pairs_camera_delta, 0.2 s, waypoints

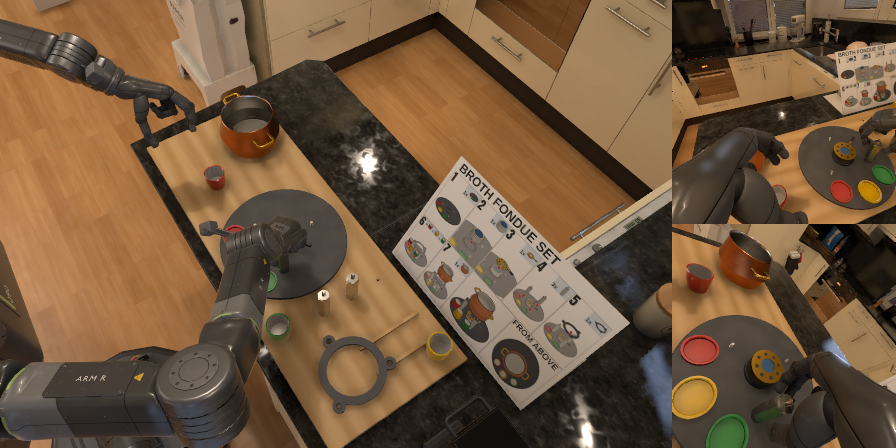R -116 60 1118, -1 55 84, 37 -78 51, 32, tips 15 23 124, 23 70 125, 7 70 125, -10 40 66, -22 39 59. L -336 -186 1101, 29 83 48, -84 46 -30, 66, tips 15 -7 125, 24 -87 126, 6 -87 125, -10 -40 66, -22 -39 59. Base. Camera 1074, 0 -54 -84

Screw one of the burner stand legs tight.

R: position x=+1 y=-2 z=+0 rotation rx=+0.5 ry=-8.1 rz=-12.6 grip=+1 thumb thumb_x=+0 thumb_y=+0 thumb_z=+0 index index_x=+0 index_y=+0 index_z=+0 ring ring_x=+0 ring_y=+0 ring_z=+0 little little_x=+0 little_y=+0 little_z=+0 | L: position x=+0 y=+0 z=+0 grip=+1 thumb thumb_x=+0 thumb_y=+0 thumb_z=+0 index index_x=+0 index_y=+0 index_z=+0 middle middle_x=+0 middle_y=+0 middle_z=+0 ring ring_x=+0 ring_y=+0 ring_z=+0 little little_x=+0 little_y=+0 little_z=+0 | base forward=+0 left=+0 turn_left=+0.0
